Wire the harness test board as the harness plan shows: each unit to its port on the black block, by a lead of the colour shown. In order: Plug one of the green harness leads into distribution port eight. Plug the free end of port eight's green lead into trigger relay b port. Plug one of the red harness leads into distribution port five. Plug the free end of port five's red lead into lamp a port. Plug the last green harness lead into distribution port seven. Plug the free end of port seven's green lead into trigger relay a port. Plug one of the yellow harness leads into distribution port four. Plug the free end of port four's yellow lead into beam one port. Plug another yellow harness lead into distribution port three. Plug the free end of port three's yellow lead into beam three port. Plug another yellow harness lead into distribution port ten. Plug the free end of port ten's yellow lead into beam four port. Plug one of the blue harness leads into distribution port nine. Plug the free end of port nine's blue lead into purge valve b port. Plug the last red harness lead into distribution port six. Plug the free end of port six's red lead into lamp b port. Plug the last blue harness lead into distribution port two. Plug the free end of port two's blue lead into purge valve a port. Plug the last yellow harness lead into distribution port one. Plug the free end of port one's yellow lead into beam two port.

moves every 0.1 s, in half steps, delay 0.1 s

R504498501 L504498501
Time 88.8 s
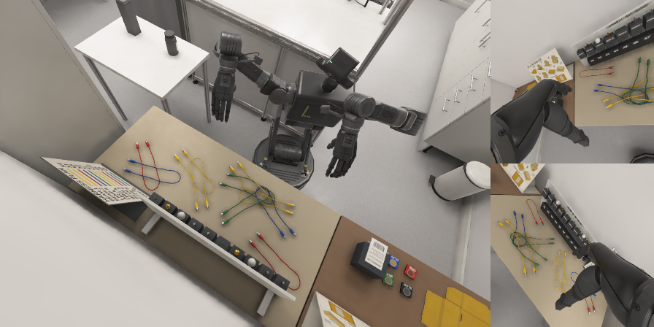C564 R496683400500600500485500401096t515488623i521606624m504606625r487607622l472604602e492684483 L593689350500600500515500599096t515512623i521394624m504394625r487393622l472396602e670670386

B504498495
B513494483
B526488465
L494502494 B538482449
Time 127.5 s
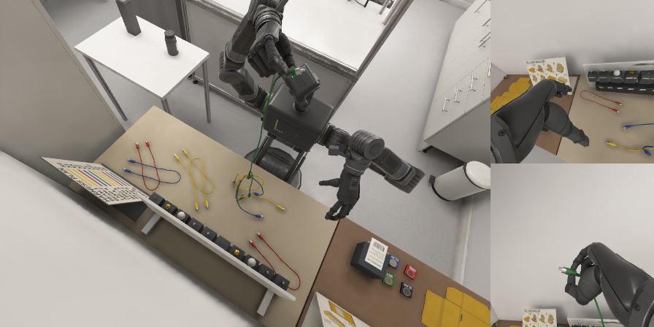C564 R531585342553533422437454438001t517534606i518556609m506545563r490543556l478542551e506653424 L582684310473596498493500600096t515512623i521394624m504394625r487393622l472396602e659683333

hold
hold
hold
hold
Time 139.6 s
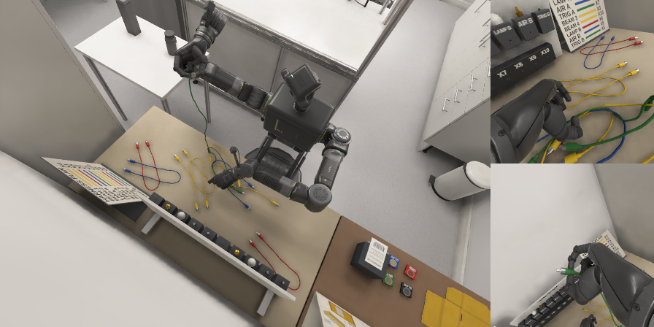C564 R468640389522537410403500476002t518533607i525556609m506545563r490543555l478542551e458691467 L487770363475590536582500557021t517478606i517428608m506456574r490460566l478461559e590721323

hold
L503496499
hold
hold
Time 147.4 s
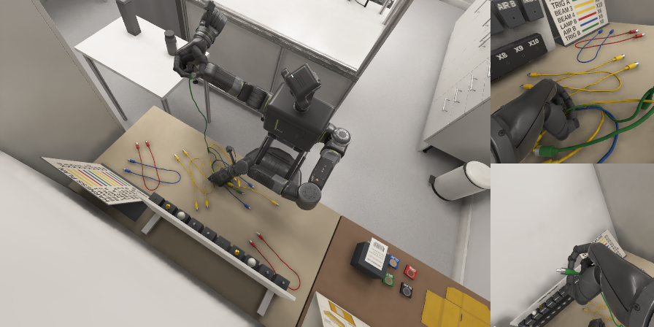C564 R468640389522537410403500476002t518533607i525556609m506545563r490543555l478542551e458692467 L483781369474590535580500560000t517464607i519448609m506456574r490460566l478461559e584728326

Lt501494497i501506496m500500499r500500499
Lt502487491i503513490m500500497r500500497l501499498
Lt503480486i504519484
R504492499499500502500 Lt503480486m500500497r500500497l501499497
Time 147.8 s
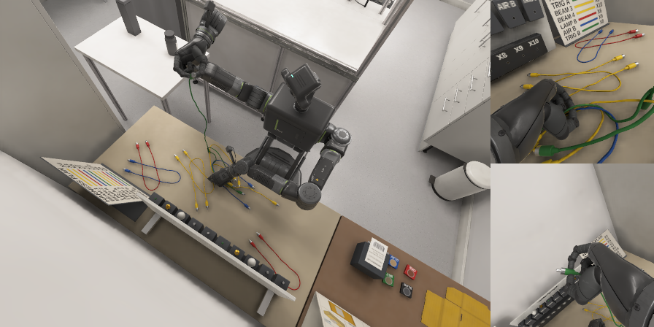C564 R468640389522537410403500476002t518533607i525556609m506545563r490543555l478542551e458692467 L483781369474590535580500560000t517462606i519449608m506456572r490460564l479460558e584728326

R508472496497500508500 Lm500500497r500500497
R511452493497500514500 Lm500500497r500500497l500500498
R515438493496500518500 Lm500500497r500500497l500500498
R515434493495500520500 Lm500500497r500500497l500500498
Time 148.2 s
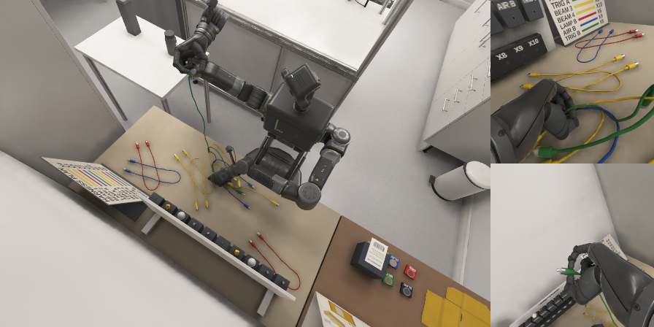C564 R469633388520538409403493476002t518533607i525556609m506545563r490543555l478542551e460687464 L483781369474590535580500560000t518462606i520449608m506456568r490460560l479460555e584728326

R513432494493500519500 Lm500500497l500499498
R513434492495500520500 Lm500500497r500499498l500499498
R513434492495500520500 Lm500500497l500499498
R513434492495500520500 Lr499499498
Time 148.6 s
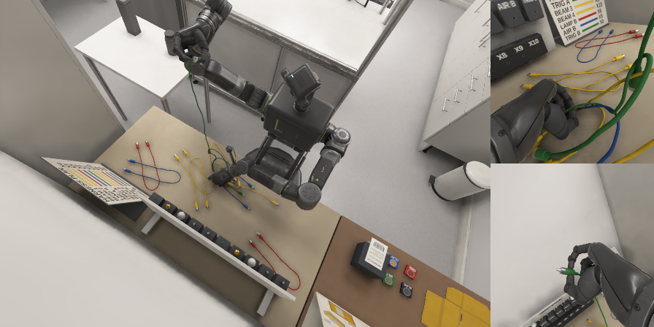C564 R470621387515537408405480476002t519533607i525556609m506545563r490543555l478542551e464680459 L483781369474590535580500560000t518462606i520449608m506456565r491459558l478459552e584728326

R513434492493500519500 Lm500499498l500499499
R515432493493500519500 Lr499499499
R515432493493500519500 Lr500498499
R515432493493500519500
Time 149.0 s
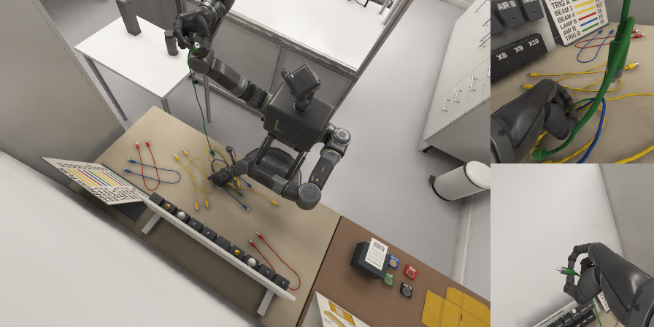C564 R472608385511535407408468477002t519533607i525556609m506545563r490543555l478542551e469673455 L483781369474590535580500560000t518462606i520449608m506455563r490458556l478458551e584728326

R513436492495500520500e526468473
R513436492495500520500e529468472
R513438492496500518500
R511446493495502515500t503512493i496488492
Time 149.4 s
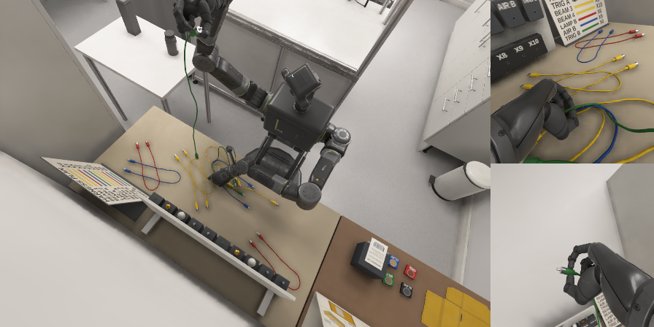C564 R474597383507534406413457477002t519533607i526556609m506545563r490543555l478542551e475666451 L483781369474590535580500560000t518462606i520449608m506455563r490457556l478458551e584728326

R509464499t503510494i495489493
Ri498490493
R504496501i501491495
hold
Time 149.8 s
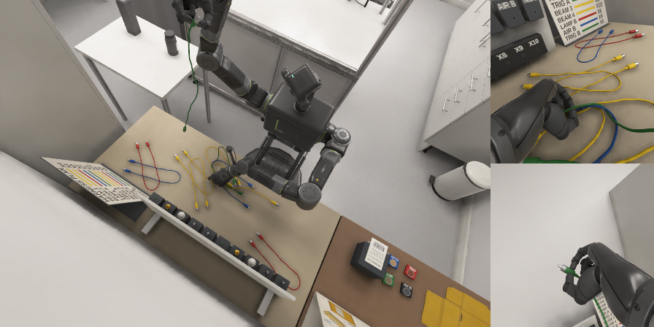C564 R474592383505533406414453479002t521534606i521556609m506545563r490543555l478542551e477664450 L483781369474590535580500560000t518462606i520449608m506455563r490457556l478458551e583728326

hold
hold
hold
R508498501
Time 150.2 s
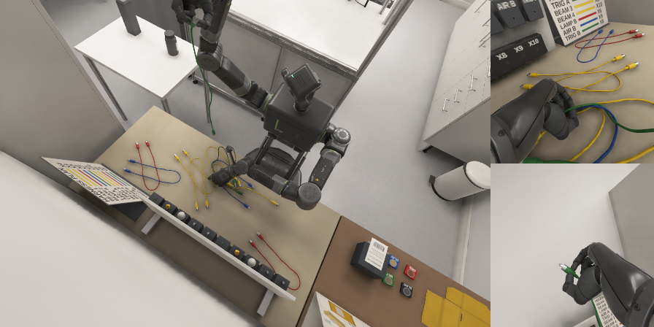C564 R474592383505533406414453479002t521534606i518556609m506545563r490543555l478542551e477664450 L483781369474590535580500560000t518462606i520449608m506455563r490457556l478458551e584728326

Rt500509495
hold
hold
hold
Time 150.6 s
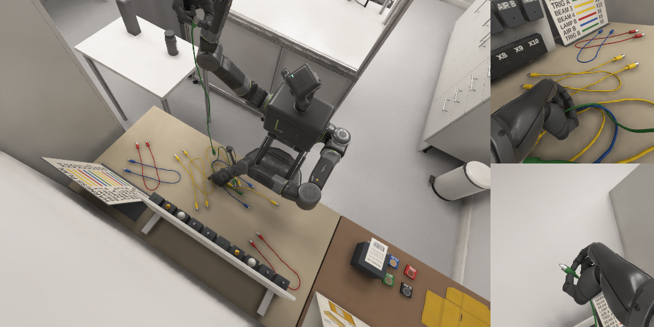C564 R474593383505533406414453479001t521534606i518556609m506545563r490543555l478542551e477664450 L483781369474590535580500560000t518462606i520449608m506455563r490457556l478458551e584728326

hold
Rt499508496
hold
hold
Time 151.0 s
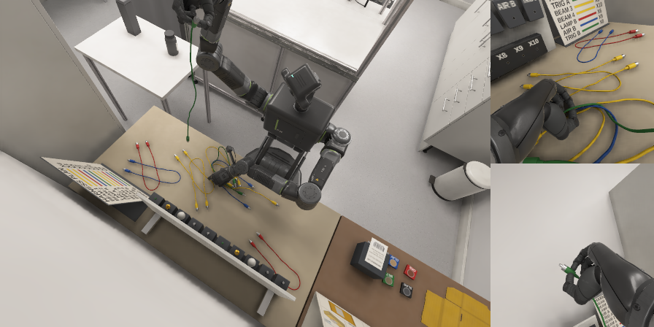C564 R474593383505533406414453479001t520534606i518556609m506545563r490543555l478542551e477664450 L483781369474590535580500560000t518462606i520449608m506455563r490457556l478458551e584728326

Rt499509496i502490494
Rt499509495
Rt499510495i502489493
Rt500510495
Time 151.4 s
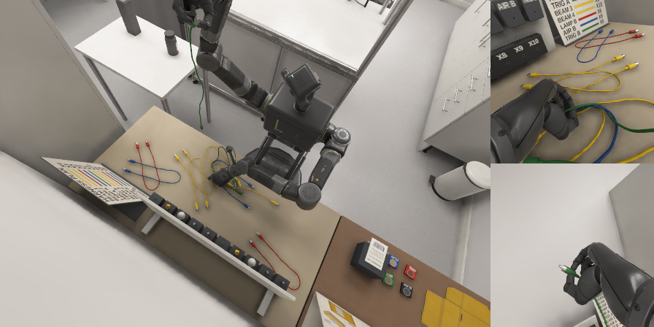C564 R474593383505533406414453479001t519534606i518556609m506545563r490543555l478542551e477664450 L483781369474590535580500560000t518462606i520449608m506455563r490457556l478458551e584728326

Ri502488493
Rt501511494
Ri501487492
Ri495488491
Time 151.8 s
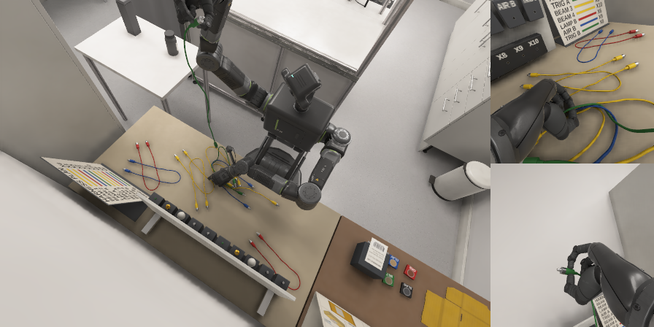C564 R474593383505533406414453479001t518534607i525555609m506545563r490543555l478542551e477664450 L483781369474590535580500560000t518462606i520449608m506455563r490457556l478458551e584728326

hold
hold
hold
hold
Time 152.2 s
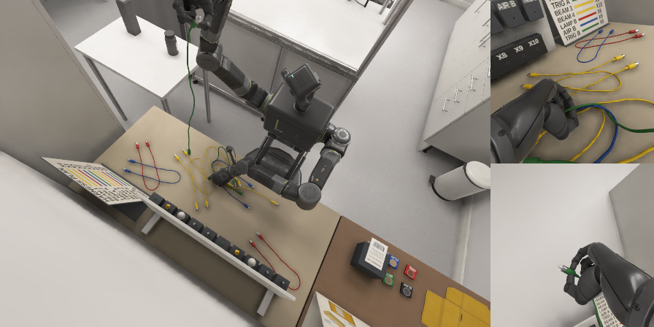C564 R474593383505533406414453479001t519534607i520556609m506545563r490543555l478542551e477664450 L483781369474590535580500560000t518462606i520449608m506455563r490457556l478458551e584728326

hold
hold
hold
hold
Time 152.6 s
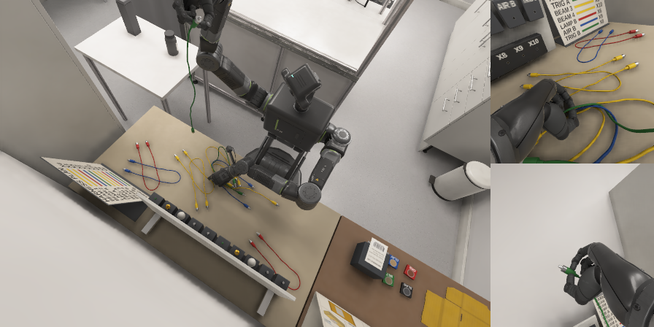C564 R474593383505533406414453479001t519534607i520556609m506545563r490543555l478542551e477664450 L483781369474590535580500560000t518462606i520449608m506455563r490457556l478458551e584728326

hold
hold
hold
hold
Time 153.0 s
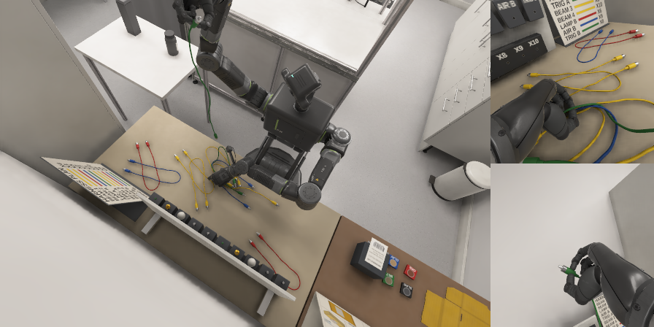C564 R474593383505533406414453479001t519534607i520556609m506545563r490543555l478542551e477664450 L483781369474590535580500560000t518462606i520449608m506455563r490457556l478458551e584728326

hold
hold
hold
hold
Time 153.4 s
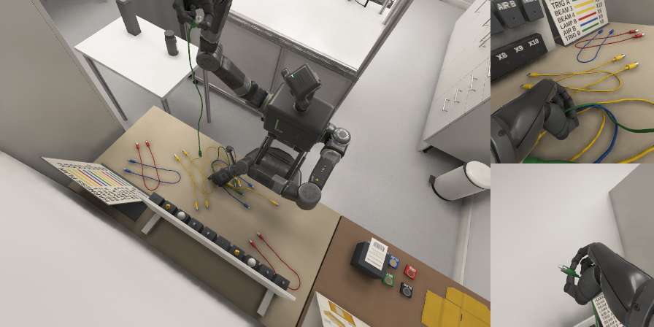C564 R474593383505533406414453479001t519534607i520556609m506545563r490543555l478542551e477664450 L483781369474590535580500560000t518462606i520449608m506455563r490457556l478458551e584728326

hold
hold
hold
hold
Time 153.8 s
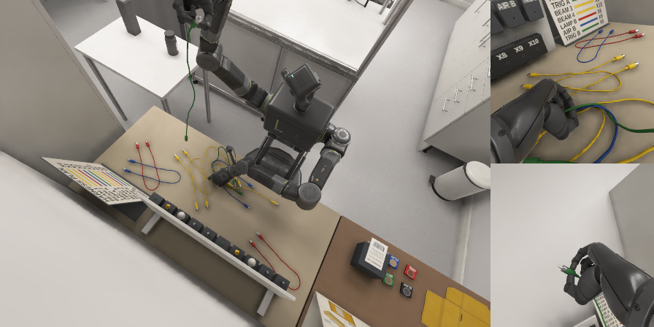C564 R474593383505533406414453479001t519534607i520556609m506545563r490543555l478542551e477664450 L483781369474590535580500560000t518462606i520449608m506455563r490457556l478458551e584728326

hold
hold
hold
hold
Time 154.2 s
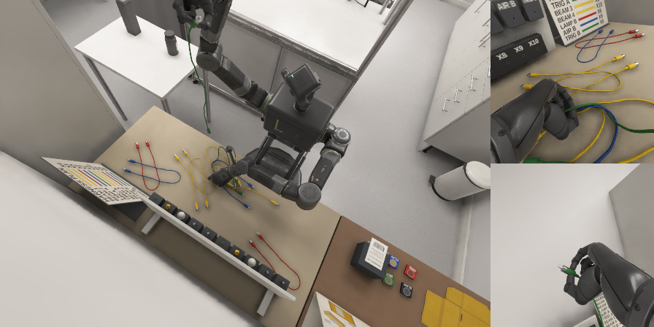C564 R474593383505533406414453479001t519534607i520556609m506545563r490543555l478542551e477664450 L483781369474590535580500560000t518462606i520449608m506455563r490457556l478458551e584728326

hold
hold
hold
hold
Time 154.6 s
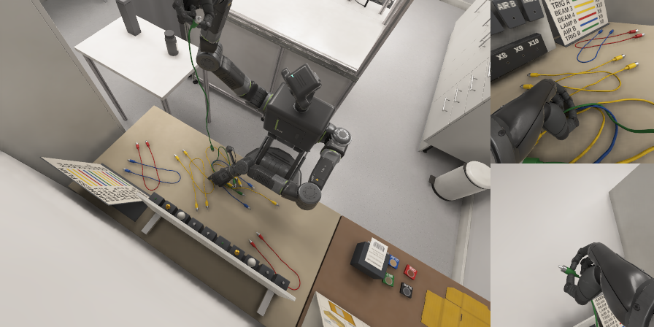C564 R474593383505533406414453479001t519534607i520556609m506545563r490543555l478542551e477664450 L483781369474590535580500560000t518462606i520449608m506455563r490457556l478458551e584728326

hold
hold
hold
hold
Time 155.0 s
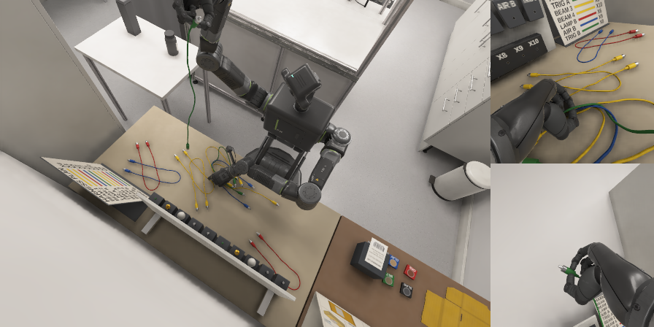C564 R474593383505533406414453479001t519534607i520556609m506545563r490543555l478542551e477664450 L483781369474590535580500560000t518462606i520449608m506455563r490457556l478458551e584728326

hold
hold
hold
hold
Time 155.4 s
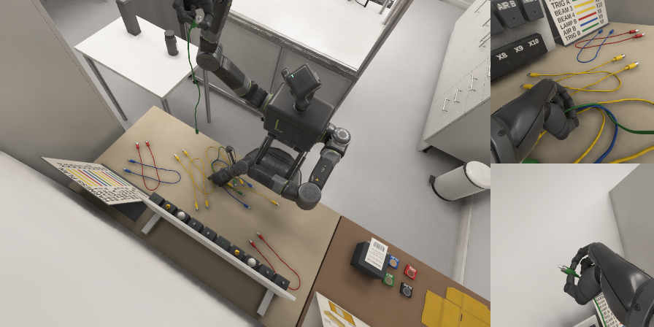C564 R474593383505533406414453479001t519534607i520556609m506545563r490543555l478542551e477664450 L483781369474590535580500560000t518462606i520449608m506455563r490457556l478458551e584728326

hold
hold
hold
hold
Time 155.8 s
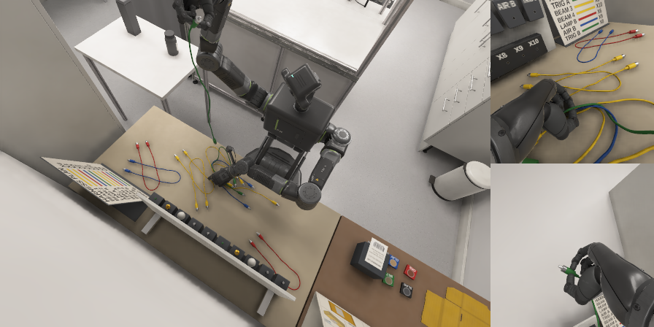C564 R474593383505533406414453479001t519534607i520556609m506545563r490543555l478542551e477664450 L483781369474590535580500560000t518462606i520449608m506455563r490457556l478458551e584728326

hold
hold
hold
hold
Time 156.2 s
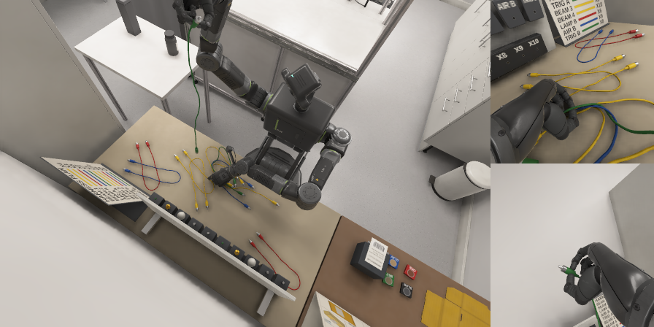C564 R474593383505533406414453479001t519534607i520556609m506545563r490543555l478542551e477664450 L483781369474590535580500560000t518462606i520449608m506455563r490457556l478458551e584728326

hold
hold
hold
hold
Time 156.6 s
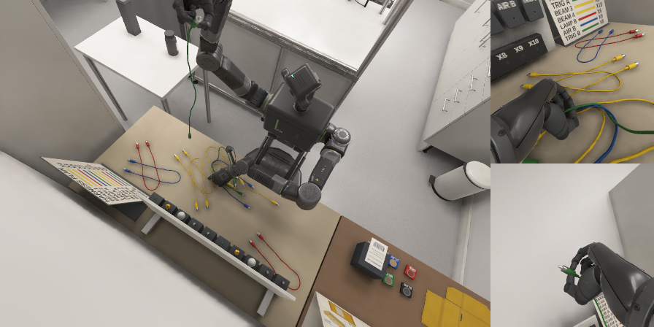C564 R474593383505533406414453479001t519534607i520556609m506545563r490543555l478542551e477664450 L483781369474590535580500560000t518462606i520449608m506455563r490457556l478458551e584728326

hold
hold
hold
Lt503481488i504518486
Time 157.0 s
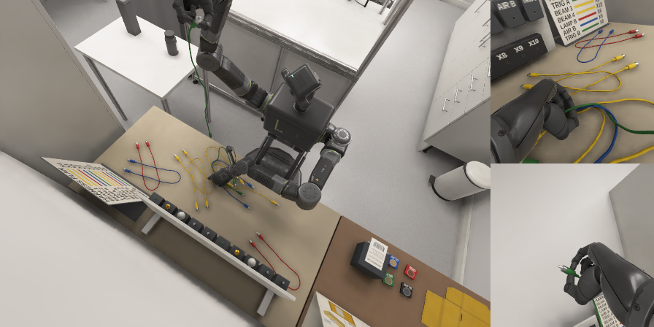C564 R474593383505533406414453479001t519534607i520556609m506545563r490543555l478542551e477664450 L483781369474590535580500560000t518462606i520449608m506455563r490457556l478458551e584728326

Lt502489493i502509492m500501503r500501502l500501501
Lt500504498i499492498m500501506r500502506l501502505
Lt500513501i498483500m500501509r500501506l501502507
Lt499515502i497480500m500500505r500501504l500501503
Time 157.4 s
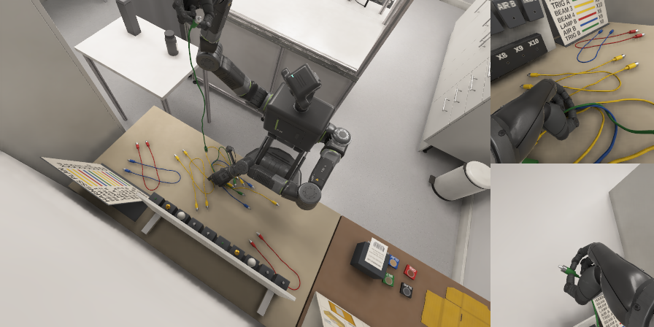C564 R474593383505533406414453479001t519534607i520556609m506545563r490543555l478542551e477664450 L483781369474590535580500560002t518466605i519442606m506456569r490459561l479460556e584728326

Lt499512503i498486501r500500502l500500502
Lt499505500i499495500m500500503r500500502l500500502
Lt500501499r500500502l500500502
L502492501r500500502
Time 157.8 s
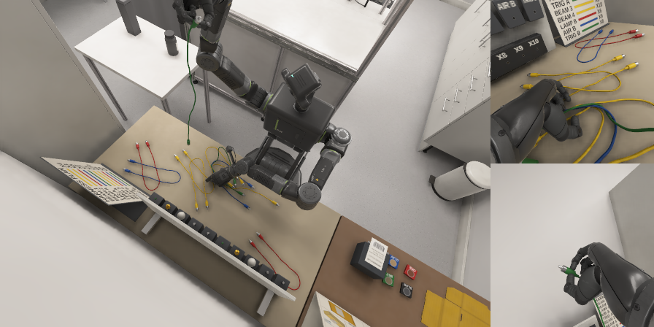C564 R474593383505533406414453479001t519534607i520556609m506545563r490543555l478542551e477664450 L483781369474590535580500560020t517477607i517429607m506456573r490459564l478460558e584728326

L503470499i500501500m500500501r500500502l501501501
L506444494
R506496502 L519418483500498500500r500501501
L533404471499496497500
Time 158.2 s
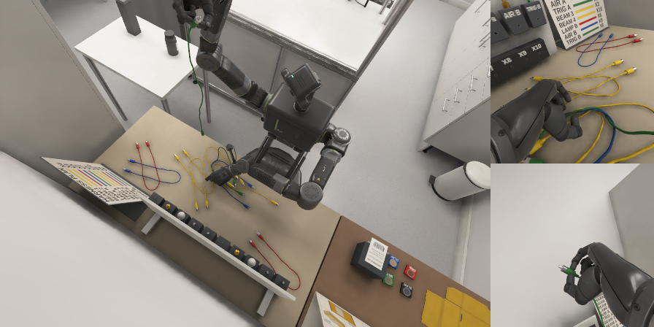C564 R474593383505533406414453479001t519534607i520556609m506545563r490543555l478542551e477664450 L484773368474590535580500560019t517477606i517430607m506456574r490459566l479461560e585723325

L553402457499488497500
L570410450499480496500
L583422448498472495500e569438479
L588424448498470495500e571438484
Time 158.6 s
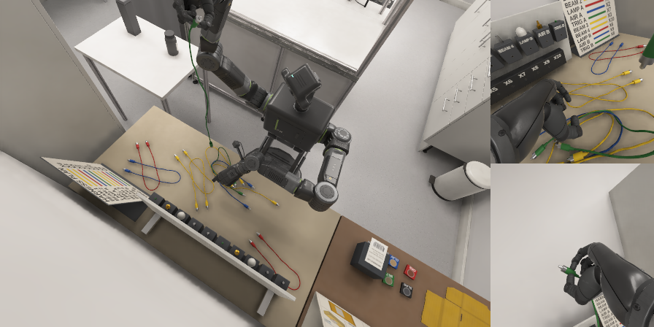C564 R475592382505533406414453479001t519534607i520556609m506545563r490543555l478542551e477664450 L495756359472591531573499569019t517477606i517430607m506456574r490460566l479461559e596711321

L590428446498468495500
L590428446498468493500
L588428446498468493500
L588428446498468493500
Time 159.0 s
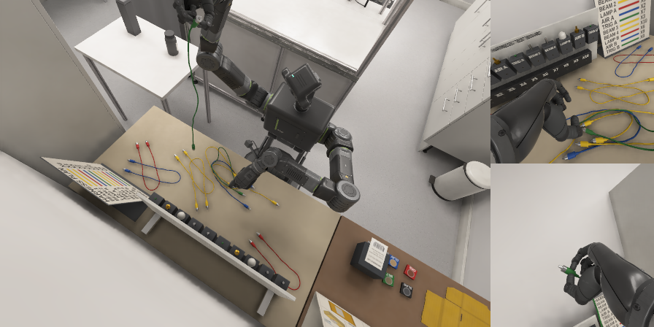C564 R475592383505533406414453479001t519534607i520556609m506545563r490543555l478542551e477664450 L512742348469592523557498582019t517477606i517430607m506456574r490460566l479461559e611701319

L589426444498468495500
L590428446498468495500
L588428446498468493500
L588428446498468493500e566460516
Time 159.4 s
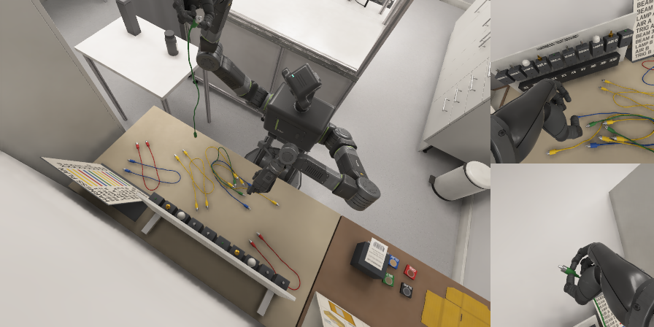C564 R475592383505533406414453479001t519534607i520556609m506545563r490543555l478542551e477664450 L528729338468593515538498592019t517477606i517430607m506456574r490460566l479461559e625694320

L588426446498468493500
L588426446496468492500
L588428446498468493500
L588428446498468495500
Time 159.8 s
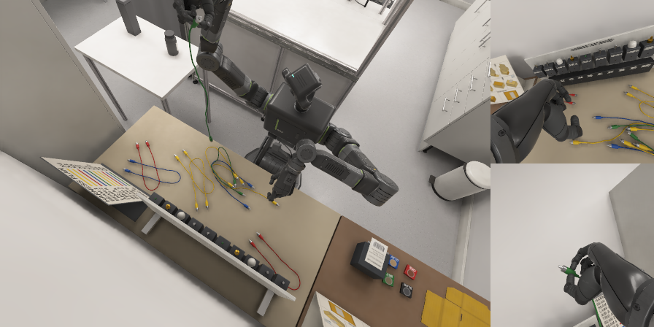C564 R475592383505533406414453479001t519534607i520556609m506545563r490543555l478542551e477664450 L545715327469595507518498598019t517477606i517430607m506456574r490460566l479461559e637688323

L588428446498468495500
L583432448496470494500
L573440455498474493500e540472526
L556454466498480495500e535468529
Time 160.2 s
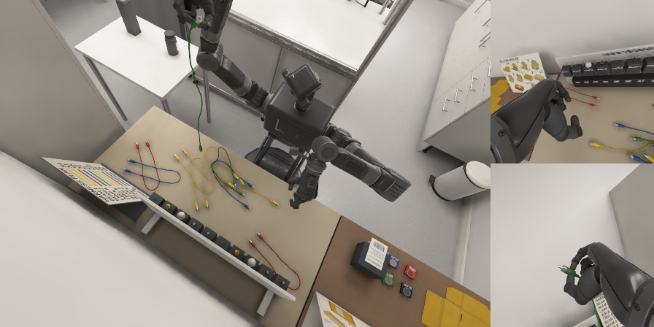C564 R475592382505533406414453479001t519534607i520556609m506545563r490543555l478542551e477664450 L560703317471596500499499600019t517477606i517430607m506456574r490460566l479461559e647684327

L532470481499488497500e522474522
L515486493
hold
hold
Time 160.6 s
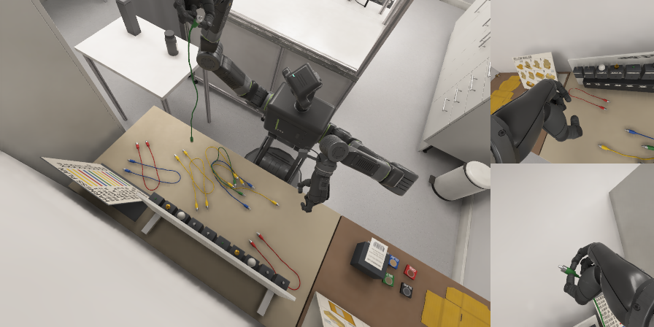C564 R475592383505533406414453479001t519534607i520556609m506545563r490543555l478542551e477664450 L565699315472596498493500600019t517477606i517430607m506456574r490460566l479461559e650681330

hold
hold
hold
hold
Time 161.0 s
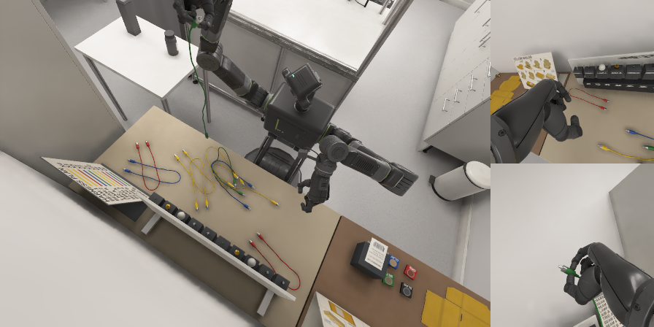C564 R475592382505533406414453479001t519534607i520556609m506545563r490543555l478542551e477664450 L565699314473596498493500600019t517477606i517430607m506456574r490460566l479461559e650681330

hold
L501500503
hold
hold
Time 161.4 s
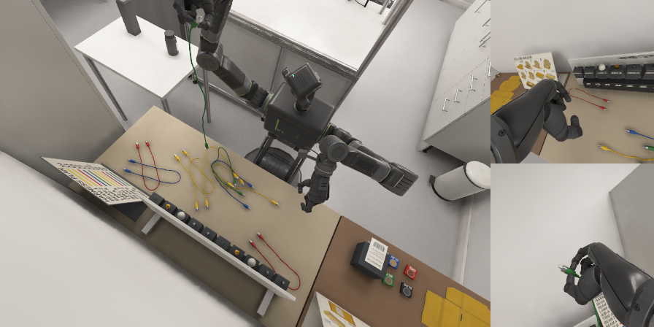C564 R475592382505533406414453479001t519534607i520556609m506545563r490543555l478542551e477664450 L564700315473596498493500600019t517477606i517430607m506456574r490460566l479461559e650681330

hold
hold
hold
hold
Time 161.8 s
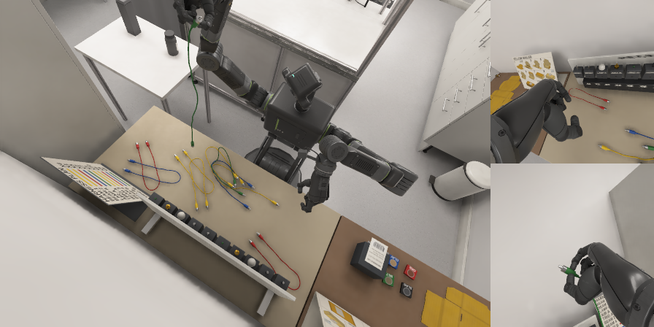C564 R475592382505533406414453479001t519534607i520556609m506545563r490543555l478542551e477664450 L564700315473596498493500600019t517477606i517430607m506456574r490460566l479461559e650681330

hold
hold
hold
hold
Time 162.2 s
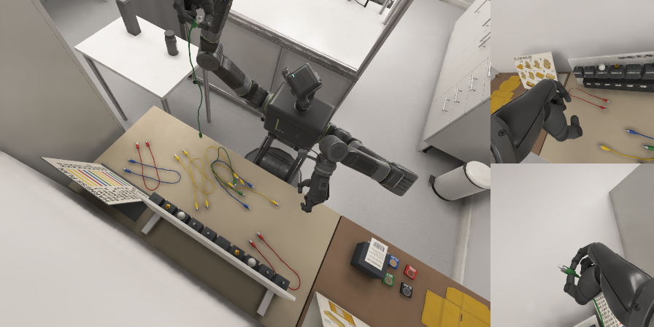C564 R475592382505533406414453479001t519534607i520556609m506545563r490543555l478542551e477664450 L564700315473596498493500600019t517477606i517430607m506456574r490460566l479461559e650681330

hold
hold
hold
hold
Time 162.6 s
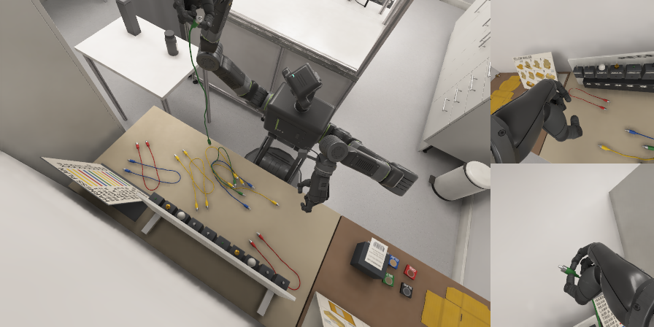C564 R475592382505533406414453479001t519534607i520556609m506545563r490543555l478542551e477664450 L564700315473596498493500600019t517477606i517430607m506456574r490460566l479461559e650681330

hold
hold
hold
hold
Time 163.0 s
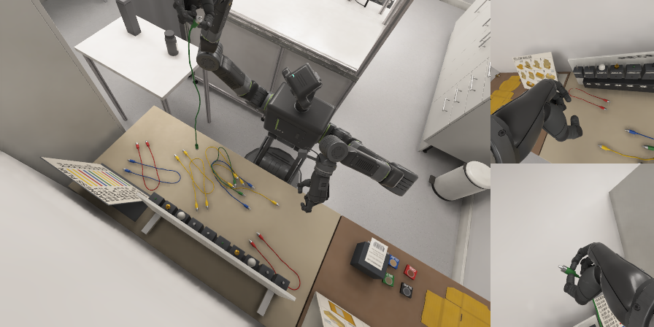C564 R475592382505533406414453479001t519534607i520556609m506545563r490543555l478542551e477664450 L564700315473596498493500600019t517477606i517430607m506456574r490460566l479461559e650681330

hold
hold
hold
hold
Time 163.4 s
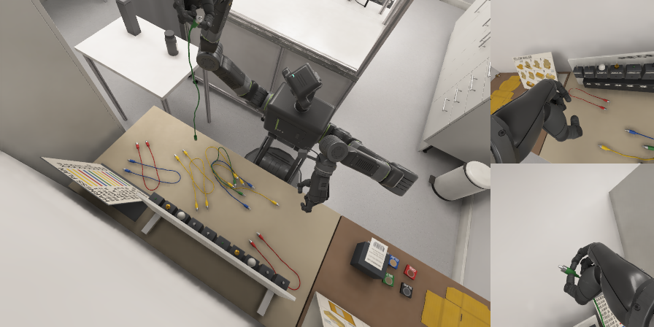C564 R475592382505533406414453479001t519534607i520556609m506545563r490543555l478542551e477664450 L564700315473596498493500600019t517477606i517430607m506456574r490460566l479461559e650681330

hold
hold
hold
hold
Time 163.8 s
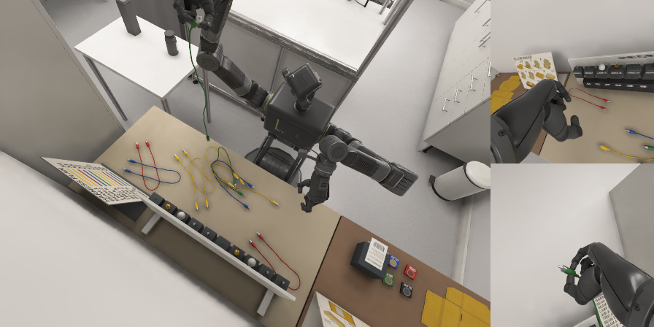C564 R475592382505533406414453479001t519534607i520556609m506545563r490543555l478542551e477664450 L564700315473596498493500600019t517477606i517430607m506456574r490460566l479461559e650681330

hold
hold
Rt503511494
hold
